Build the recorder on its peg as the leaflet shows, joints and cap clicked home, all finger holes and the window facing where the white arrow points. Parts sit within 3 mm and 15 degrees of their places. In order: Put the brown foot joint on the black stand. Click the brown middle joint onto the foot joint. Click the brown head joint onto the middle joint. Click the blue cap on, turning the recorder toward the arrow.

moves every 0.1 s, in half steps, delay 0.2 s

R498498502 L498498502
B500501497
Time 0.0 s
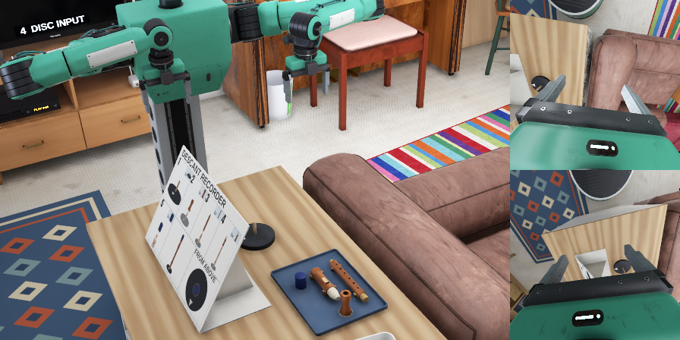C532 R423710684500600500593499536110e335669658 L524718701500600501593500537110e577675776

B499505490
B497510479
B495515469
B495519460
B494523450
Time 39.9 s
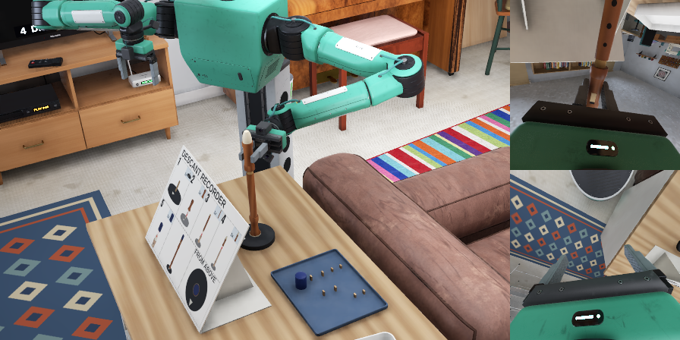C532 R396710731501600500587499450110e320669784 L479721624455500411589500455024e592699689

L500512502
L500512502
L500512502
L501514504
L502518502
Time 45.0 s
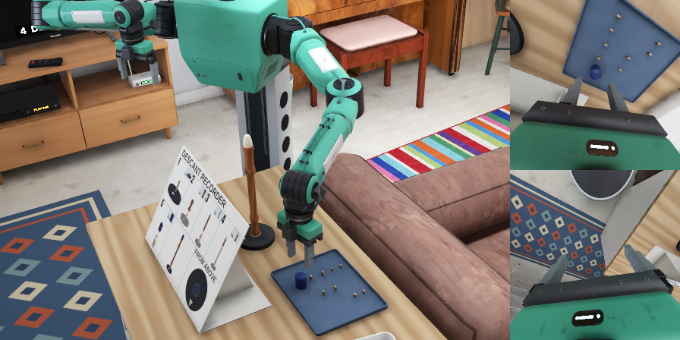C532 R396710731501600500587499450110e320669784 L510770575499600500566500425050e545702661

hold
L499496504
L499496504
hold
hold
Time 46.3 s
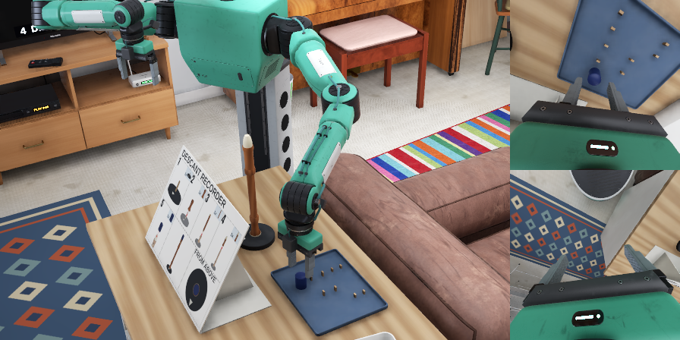C532 R396710731501600500587499450110e320669784 L510777575500600500566500425050e542704660

L499520504
L501510504
hold
hold
L499496504500500500460
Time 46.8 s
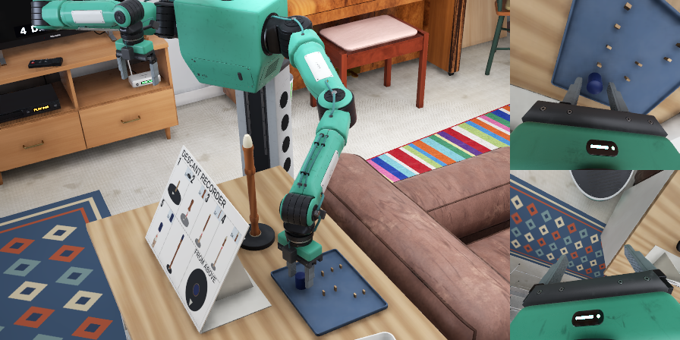C532 R396710731501600500587499450110e320669784 L510783575500600500566500425050e541707660

L499496504500500500460
L499496504500500500460
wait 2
L500496502500500500460
L500498502500500500490
L499498504500500500490
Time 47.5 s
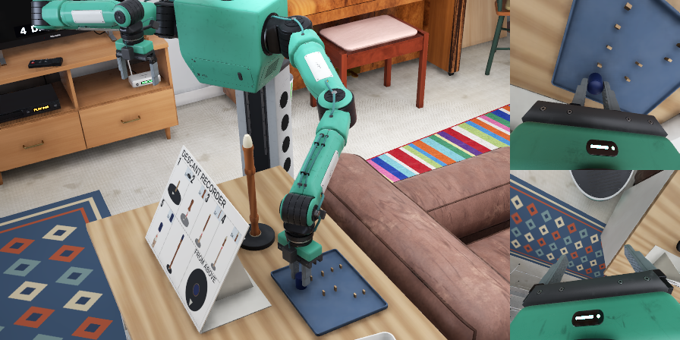C532 R396710731501600500587499450110e320669784 L510783574500600500566500425028e540707660

L499498504500500500490
hold
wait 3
L499474504
L499446506
L496420511
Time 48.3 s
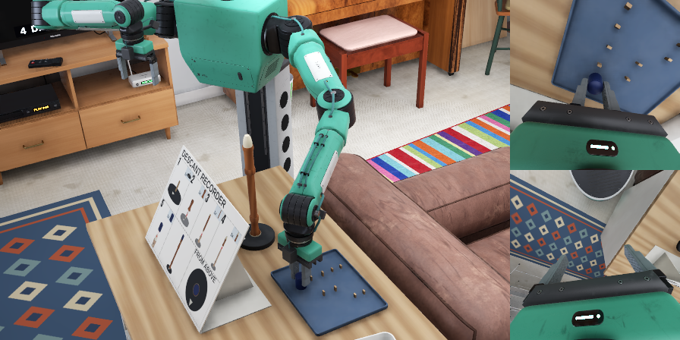C532 R396710731501600500587499450110e320669784 L510782575500600500566500425028e541706660

L492406519
L489398524e524452503
L484396529502500502500e522450502
L481398533
L481398535502500502500
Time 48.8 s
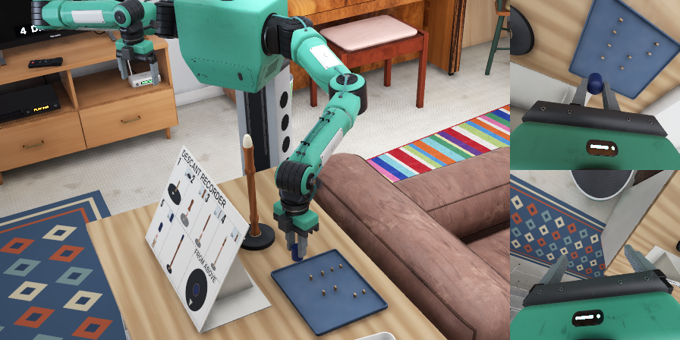C532 R396710731501600500587499450110e320669784 L507757579499600500566501425028e550695662

L479400535501500504500
L478398536501500504500
L478402538501500504500e507460505
L478400540499500504500
L477404544497500504500
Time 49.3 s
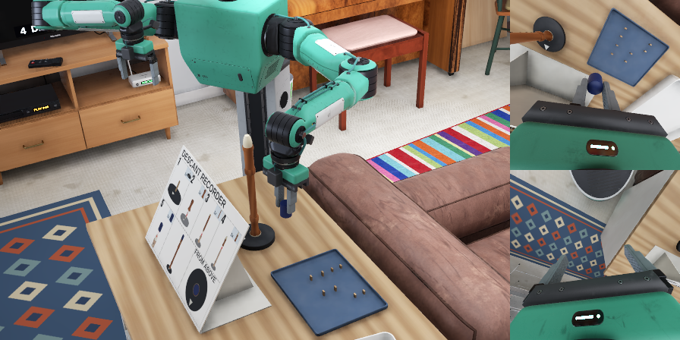C532 R396710731501600500587500450110e320669784 L501730588496600500566503425028e556684664

L474404548497500505500
L471408551497500505500
L469412555497500504500
L465420562498500500500e497466505
L463432572498500498500
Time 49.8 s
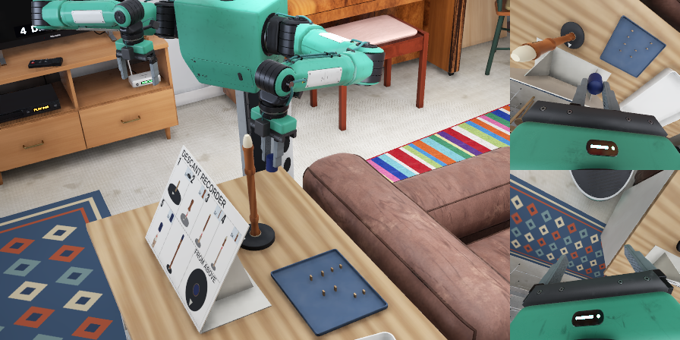C532 R396710731501600500587500450110e320669784 L494704600492600497566503425028e559677667

L462456580501500494500
L461482582504500491500
L465500573506500491500
L469508561505500493500
L480512541505500495500
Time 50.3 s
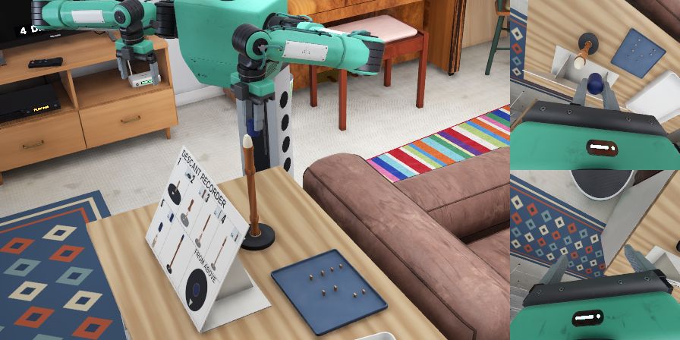C532 R396710731501600500587499450110e320669784 L483695620498600498566500425028e559672668

L489514524
L496510511
hold
hold
hold
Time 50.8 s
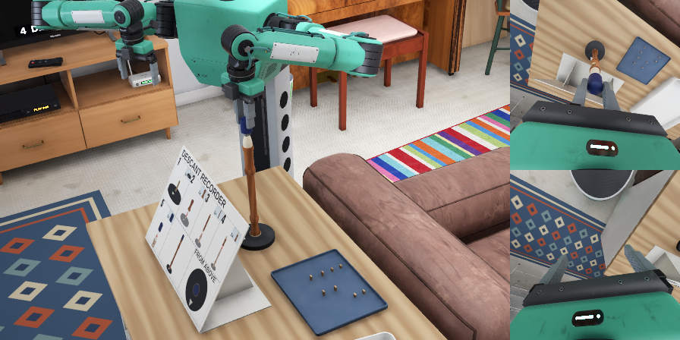C532 R396710731501600500587499450110e320669784 L480698626500600500566500425028e558672667

L500502502
L498506502
L498512502
L500518502
L502520502
L502518502e502502500
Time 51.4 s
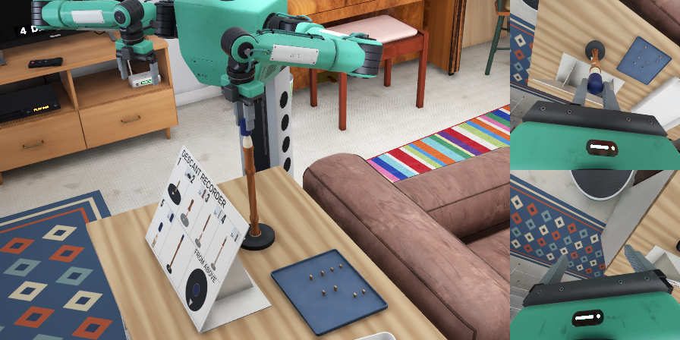C532 R396710731501600500587499450110e320669784 L480700626500600500566500425028e558674667

L500516502
L499512504
hold
hold
hold
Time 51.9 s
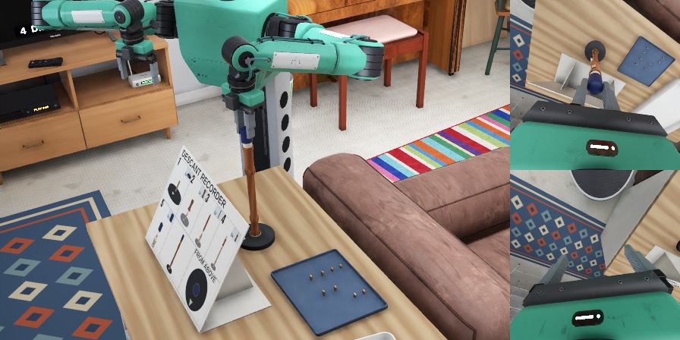C532 R396710731501600500587499450110e320669784 L480705626500600500566500425028e559675667

L500500502
L500504502
L500508502
L501508504
L501508504
L500508502
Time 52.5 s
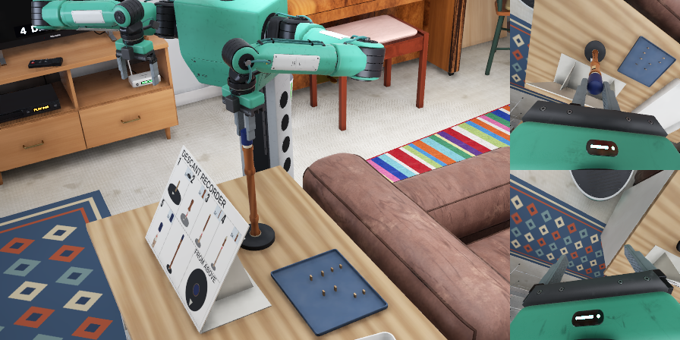C532 R396710731501600500587499450110e320669784 L480707626500600500566500425028e560676667

L500508502
L500508502
L500512502
L500516502
L500520500
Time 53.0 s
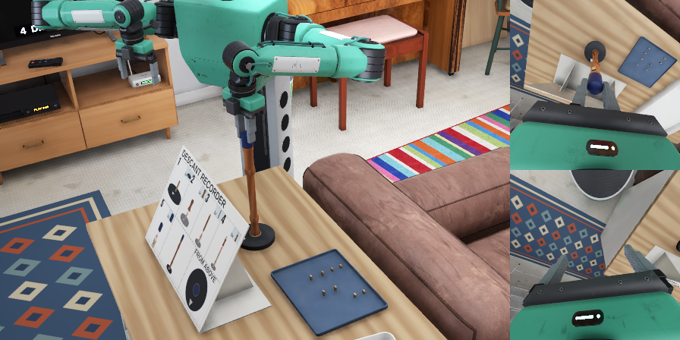C532 R396710731501600500587499450110e320669784 L480708626500600500566500425028e560676667

L500522500
L502524500
L502522500
hold
hold
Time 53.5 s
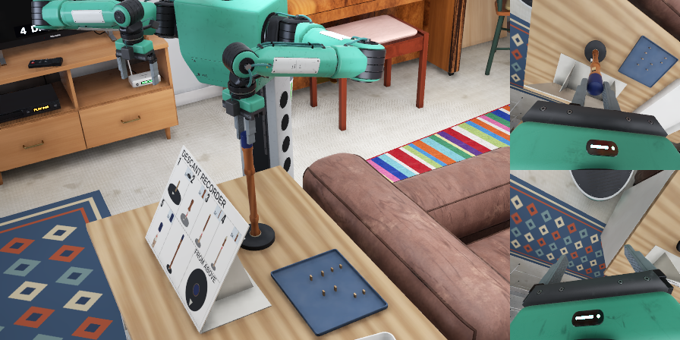C532 R396710732501600500587499450110e320669784 L480709626500600500566500425029e560677667

L502504500
L502494500
L502492502
L501492504500498500500
L501492506498480500500
L501494504500462500500
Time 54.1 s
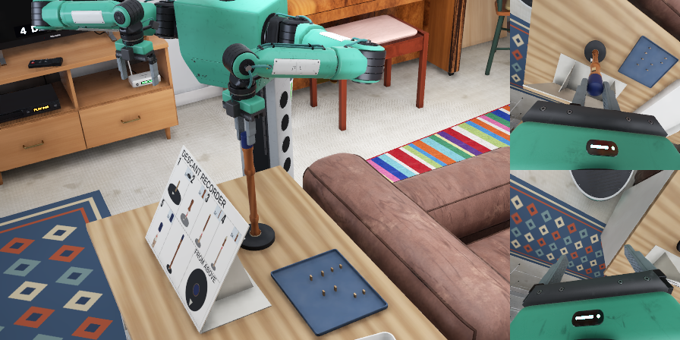C532 R396710731501600500587499450110e320669784 L480709626500600500566500425028e560677667

L500496502500450500500e494492499
L500498502500446498500
L499496504500440500500
L499498504500436500500
L501498504502430500500e496494499
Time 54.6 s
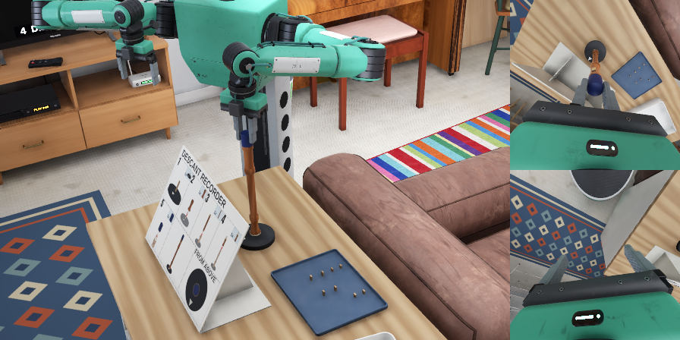C532 R396710731501600500587499450110e320669784 L480709626500600500591500459028e560676667

L499498504502424502500
L500496502502418502500
L500496502502414500500
L499498504500414500500e494492499
L499498504500414502500
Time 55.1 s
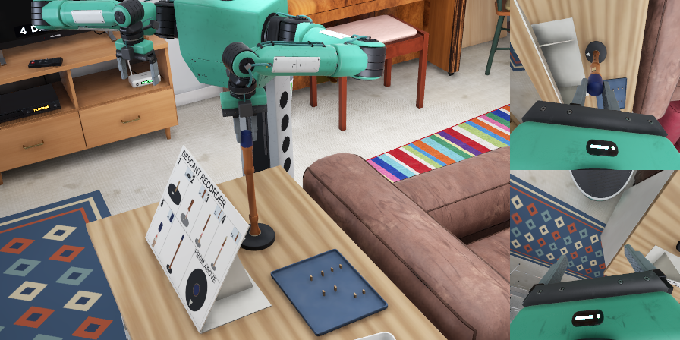C532 R396710731501600500587499450110e320669784 L480709626500600500596500529028e560675667

L499496504500416502500
L499496504502420502500
L499498504500426502500e500492502
L500498502500430502500
L498496502500438502500
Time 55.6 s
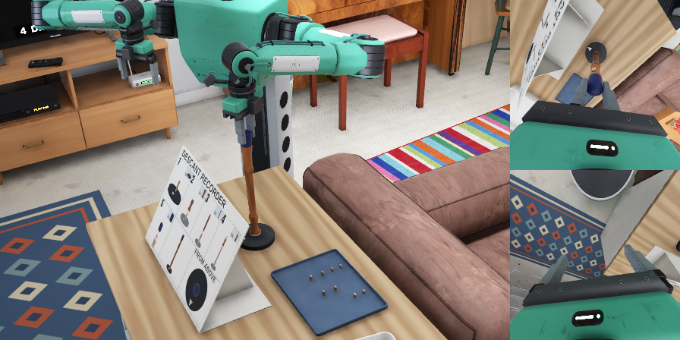C532 R396710731501600500587499450110e320669784 L480709626501600500546499589028e560673668

L497496504500442502500
L499498504500448502500
L500498502500456502500
L500498502500474502500
L499500504
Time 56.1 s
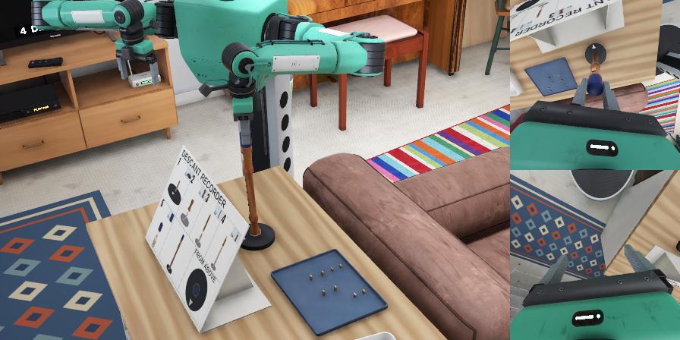C532 R396710731501600500587499450110e320669784 L480709626500600500493500600028e560673668

hold
L500500502
hold
hold
hold
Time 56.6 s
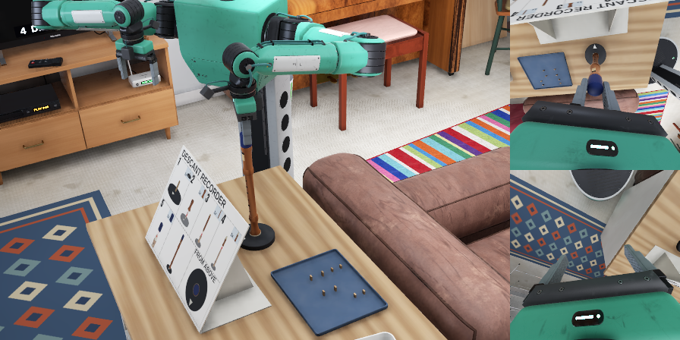C532 R396710731501600500587499450110e320669784 L480709626500600501485499599028e560673668

hold
hold
L499500504
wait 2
L500498502
hold
L500496502
L500494502
L500492502498504502500
L499494504498512502500
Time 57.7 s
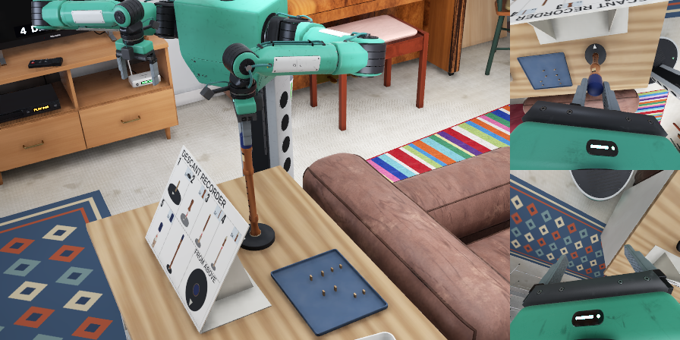C532 R396710731501600500587499450110e320669784 L480709626500600501485499599028e560673668

L499494504498516500500
L500496502500518500500e494494499
L500498502500516500500
L500500502
hold
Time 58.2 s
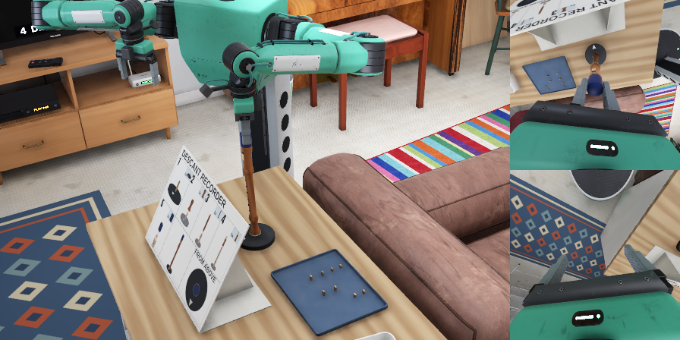C532 R396710731501600500587499450110e320669784 L480709626500600500499500600028e560672668

L500500502
hold
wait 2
L499498504500500500526
hold
hold
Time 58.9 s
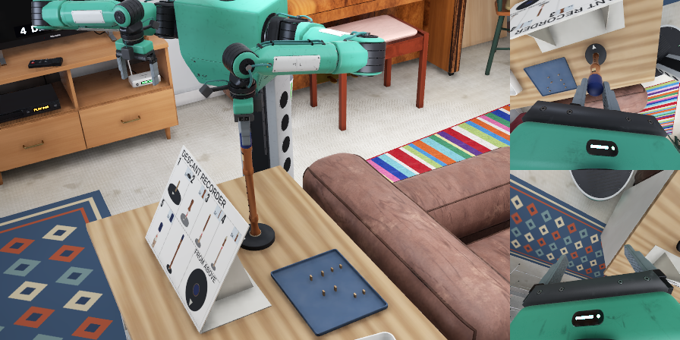C532 R396710731501600500587499450110e320669784 L480709626500600501500499600029e560672668

hold
L502498502
hold
hold
hold
L501474504
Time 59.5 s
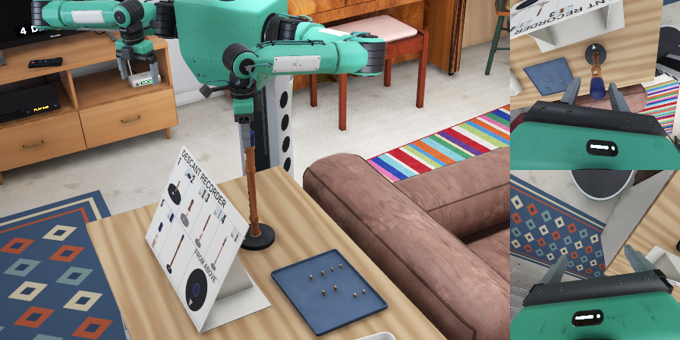C532 R396710731501600500587499450110e320669784 L480709626500600501500499600054e560673668

L509454508
L535448521498500502500
L560458534497500505500
L579478542
L585498545
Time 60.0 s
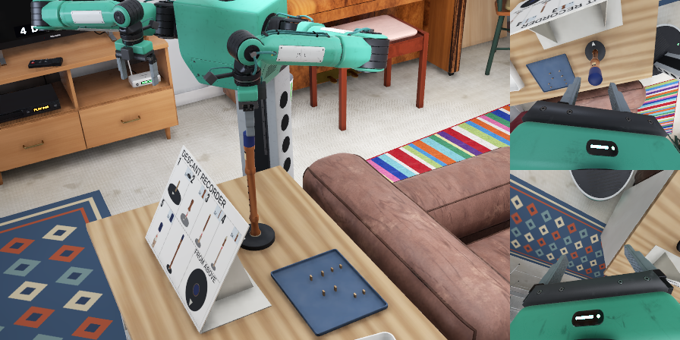C532 R396710731501600500587499450110e320669784 L485701629499600499500501600054e563671670

L577508542500500498500
L564508535501500496500e549516532
L549506528503500495500e534506525
L535504521
L518502512
